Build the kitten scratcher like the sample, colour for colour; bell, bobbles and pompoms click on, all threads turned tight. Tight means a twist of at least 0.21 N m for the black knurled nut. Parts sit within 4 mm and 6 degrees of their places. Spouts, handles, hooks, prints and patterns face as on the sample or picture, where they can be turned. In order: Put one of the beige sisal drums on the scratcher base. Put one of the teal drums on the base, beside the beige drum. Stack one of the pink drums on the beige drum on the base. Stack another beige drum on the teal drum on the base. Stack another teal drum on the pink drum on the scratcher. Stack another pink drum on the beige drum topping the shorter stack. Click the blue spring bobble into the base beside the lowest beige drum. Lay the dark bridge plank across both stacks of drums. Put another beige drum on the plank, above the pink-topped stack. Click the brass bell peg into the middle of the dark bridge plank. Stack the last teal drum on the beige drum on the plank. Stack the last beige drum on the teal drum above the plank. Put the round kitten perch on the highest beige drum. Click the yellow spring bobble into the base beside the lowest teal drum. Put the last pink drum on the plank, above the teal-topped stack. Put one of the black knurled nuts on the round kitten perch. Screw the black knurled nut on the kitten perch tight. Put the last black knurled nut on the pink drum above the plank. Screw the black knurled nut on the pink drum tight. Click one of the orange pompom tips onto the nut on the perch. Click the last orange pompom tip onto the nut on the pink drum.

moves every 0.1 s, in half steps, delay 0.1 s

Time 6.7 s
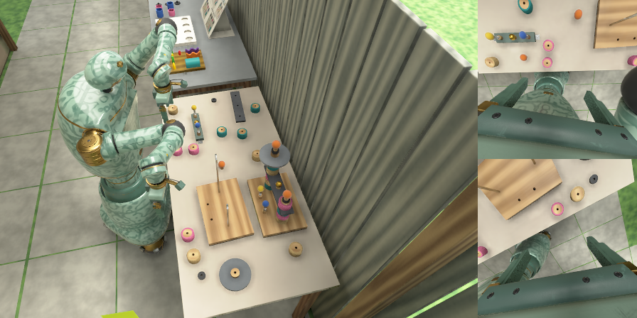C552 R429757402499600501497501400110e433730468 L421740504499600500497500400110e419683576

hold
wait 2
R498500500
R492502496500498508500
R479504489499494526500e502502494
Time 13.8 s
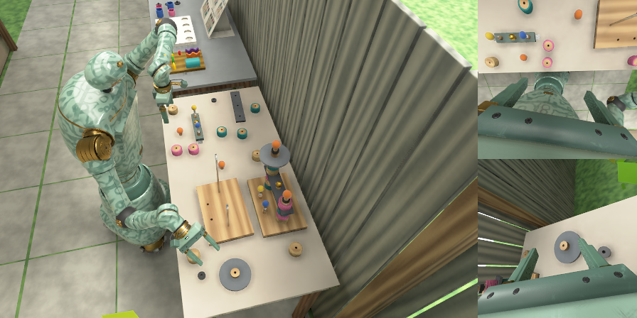C552 R471787361567557452426550456078e381799409 L421740504499600500497500400110e418683576

R464536530490486535500
R461534528490486535500
R459534528488486535500
R457534526488486535500
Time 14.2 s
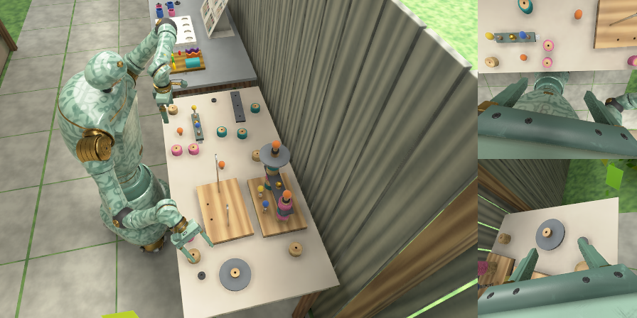C552 R463794367556568453421526444078e377800409 L421740504499600500497500400110e418683576

R457530524488486535500
R463524520490488531500
R471518516491492523500
R482510507497496512500
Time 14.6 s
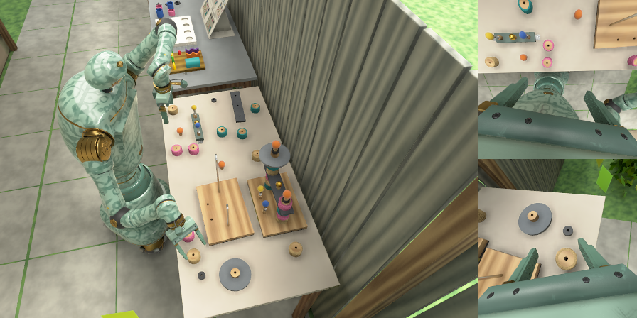C552 R455800371544576452424503435078e374802410 L421740504499600500497500400110e418683576

R494502502
hold
R500498500500500500500
R498504500
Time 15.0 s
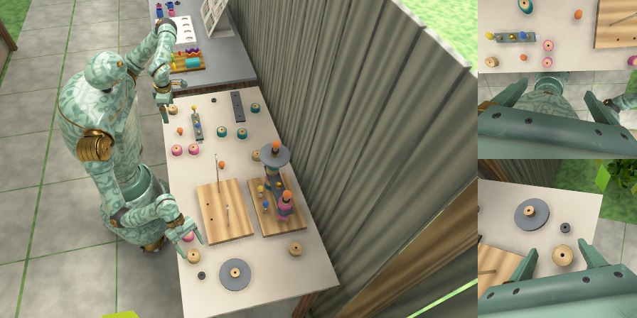C552 R453801372542577452424500435078e373802411 L421740504499600500497500400110e418683576

R496530498500502500500
R496560496e462504492
R496574498498502500500e456502492
R498572500
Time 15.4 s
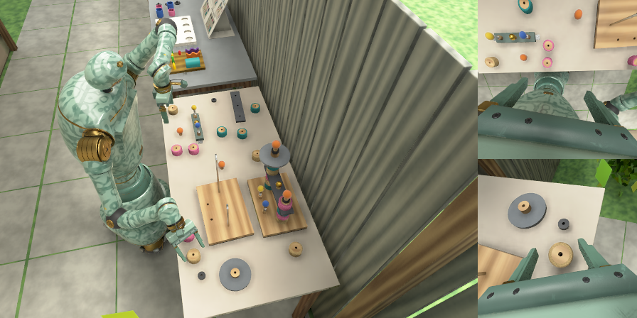C552 R453810371541577451424500435078e369803410 L421740504499600500497500400110e418683576

R498554500
R498534500
R500514500
hold
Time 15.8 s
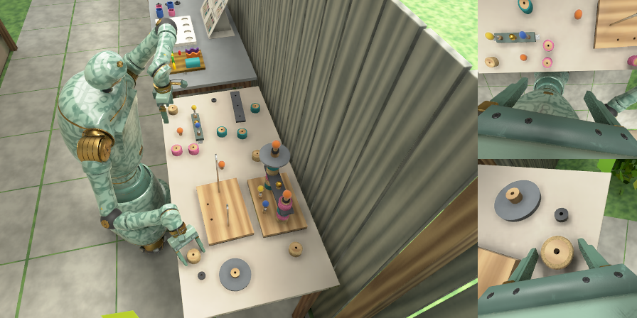C552 R453820371541576450423499436078e363803410 L421740504499600500497500400110e418683576

hold
R498498502500500500464
hold
R500500500
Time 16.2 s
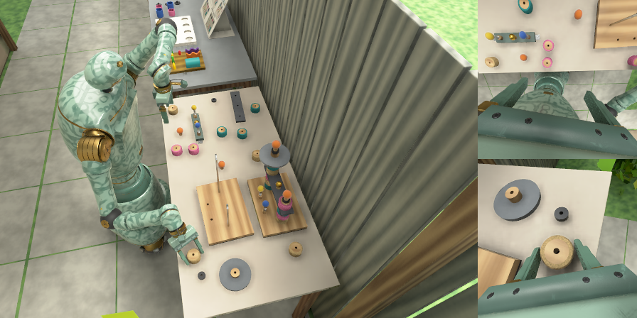C552 R453820371541576450423499436055e363803410 L421740504499600500497500400110e418683576

hold
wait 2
R500476500 L513508511500500498468
R502450502500498500500 L527516527500502494500
R513426511500492500500 L548530545497504490500
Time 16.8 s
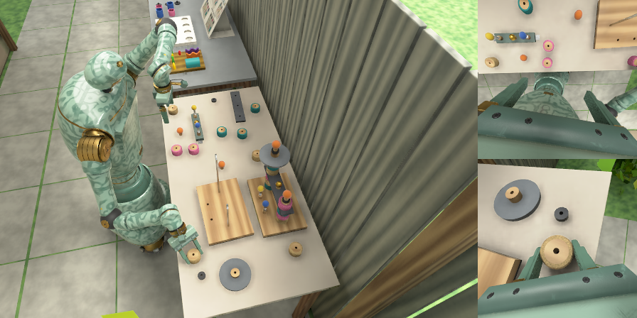C552 R453819371541576450424499436055e364803410 L422740505500600500497500400105e419683577

R523412523500482500500e548488489 L565540561497506488500
R538410536500472500500e555482487 L576546570497506486500
R548416543500466500500e561478487 L576546572497506484500
R553418547500464500500e565474488 L576544570497506484500
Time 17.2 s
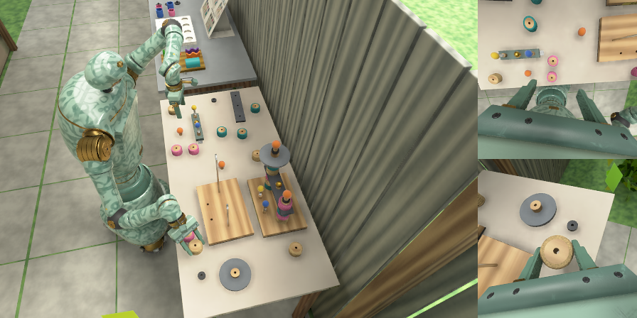C552 R458802376547576456432499427055e373801409 L435748517507600498493499400078e422691589

R551416549500462500500 L576546570497506484500
R551418549500460500500 L578546570499506484500
R551418547502460500500 L578546572499506482500
R551420547502462500500 L576546570497506482500
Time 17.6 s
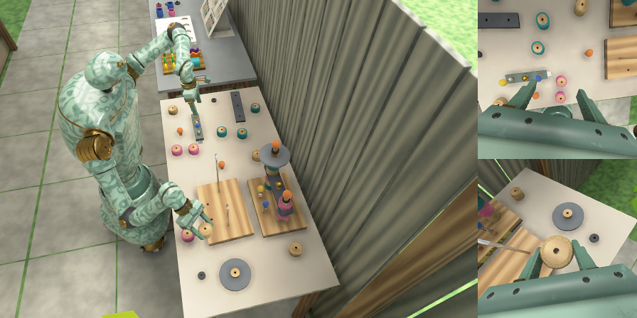C552 R469785386557577470454499411055e387795407 L451758532518598496488498401078e423704604

R549422547500462498500 L576546570497506484500
R544430546500462498500 L576544570497506484500
R538438542502462498500 L578544572497506484500
R532450536502462500500e540460502 L578544570497506484500
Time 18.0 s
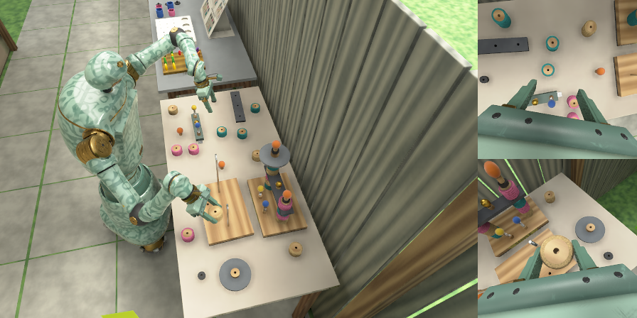C552 R479769396563577488481500402055e400784405 L467768546529596493484497401078e421717616

R528460533500462500500 L578546572497506484500
R524472529500462498500 L578544570497506482500
R519480525500462498500 L578544570497506482500
R517484521500462498500 L578544570497506482500
